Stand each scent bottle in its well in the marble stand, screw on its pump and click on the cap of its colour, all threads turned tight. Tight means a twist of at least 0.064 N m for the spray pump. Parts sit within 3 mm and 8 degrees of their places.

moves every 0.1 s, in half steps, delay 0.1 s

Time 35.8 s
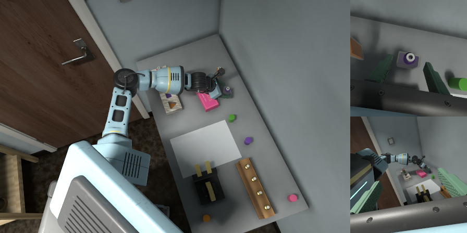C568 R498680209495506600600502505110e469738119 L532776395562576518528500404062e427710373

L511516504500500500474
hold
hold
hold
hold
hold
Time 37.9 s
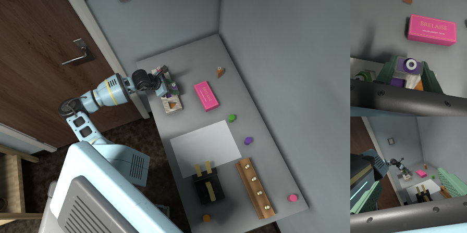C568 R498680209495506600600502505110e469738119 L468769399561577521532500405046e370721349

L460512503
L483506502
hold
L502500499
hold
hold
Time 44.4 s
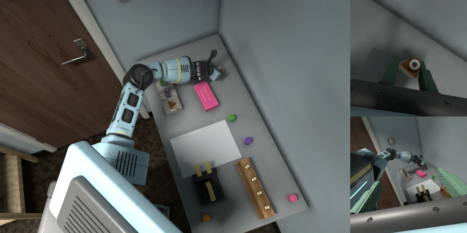C568 R498680209495506600600502505110e468738119 L526782428549576542566499425035e440702372

L496484495
L491472489502500499500
L481466484502498499500
L472462480
L454456466500498500500e423556487
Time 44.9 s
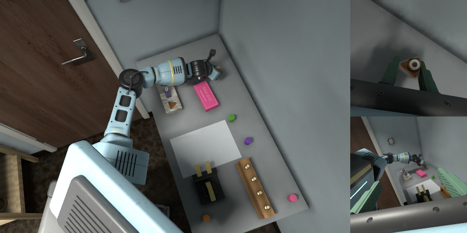C568 R498680209495506600600502505110e468738119 L523777426548576543567500425035e429712372

L431454454500496500500
L412460444502494499500
L404468435500492500500
L400480430500492500500
L397490427500494500500e399524450
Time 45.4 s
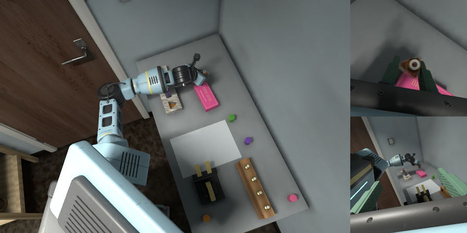C568 R498680209495506600600502505110e469738119 L503766412546576545570500429035e404726366

L397496427498494501500e399516445
L402500429497494500500e405510439
L408510434497494500500
L419518440498494501500
L437524452
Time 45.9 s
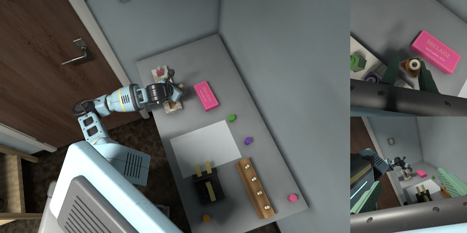C568 R498680209495506600600502505110e469738119 L475765394543576548574500433035e377731350

L456528464497498500500
L473524478
L485518486500500500500
L493508492
L499502498
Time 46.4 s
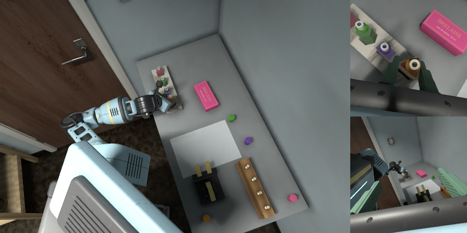C568 R498680209495506600600502505110e469738119 L464771385542577549576500435035e367733338

hold
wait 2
L500504500
L499506498
L500508497499502498500
L500510497
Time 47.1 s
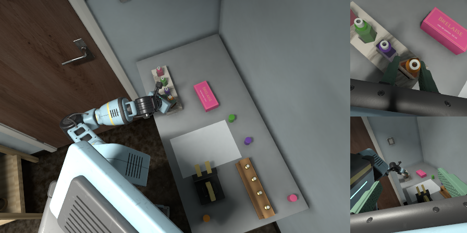C568 R498680209495506600600502505110e469738119 L464772385542577549576500435035e367733338

L500512500
L500510500
L502510499e499502498
L500512500
L500512500
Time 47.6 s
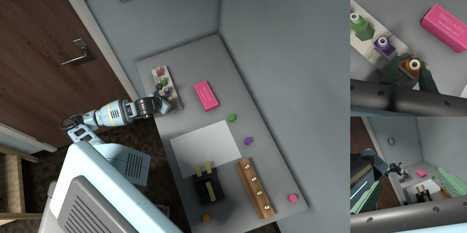C568 R498680209495506600600502505110e469738119 L464775385543577548575500434035e366734337

L500512500
L500510500
L500510500
L500510500
L500510500
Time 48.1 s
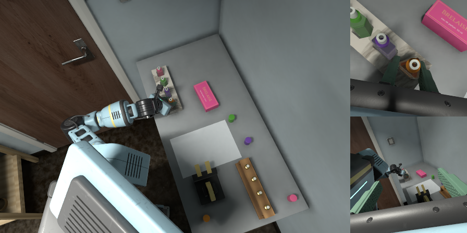C568 R498680209495506600600502505110e469738119 L464778385543577548575500434035e367736336

L500508500
L500506500
hold
hold
L500502500500500500510
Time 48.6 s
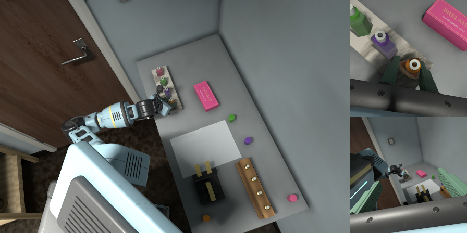C568 R498680209495506600600502505110e469738119 L464780385543576548575500434035e367737335

L500502500500500500509
L500500500
hold
hold
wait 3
L500490500
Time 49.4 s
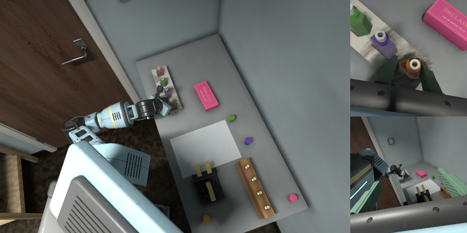C568 R498680209495506600600502505110e469738119 L464780385543576548575500434044e367737335

L500480500
L500466500e498480513
L500456500e497474515
L500454500e498478513
L500460500e499482511
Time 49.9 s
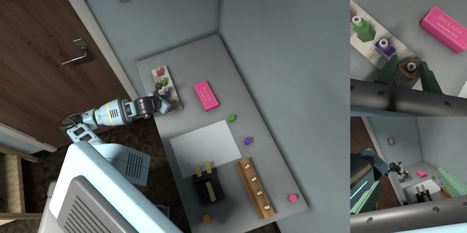C568 R498680209495506600600502505110e468737119 L464772385543576548575500434044e366733337

L501472502
L501484502
L500498500
L500508500
hold
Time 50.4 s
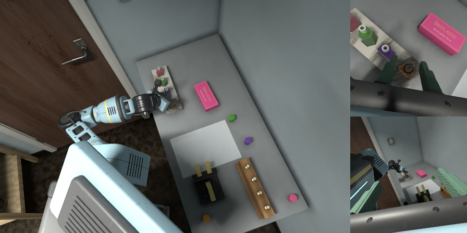C568 R498680209495506600600502505110e469738119 L464767385543576548575500434044e366730339

hold
hold
Le502514493
Le508538482
Le513556473
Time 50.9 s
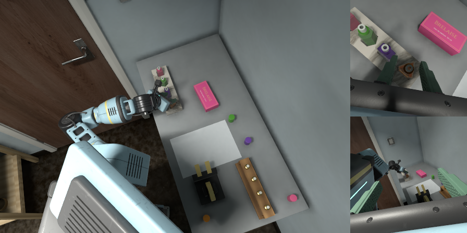C568 R498680209495506600600502505110e469738119 L464767385543576548575500434044e366732338

Le519560470
Le525560471
L501498502e528560471
Le532558470
Le527544476
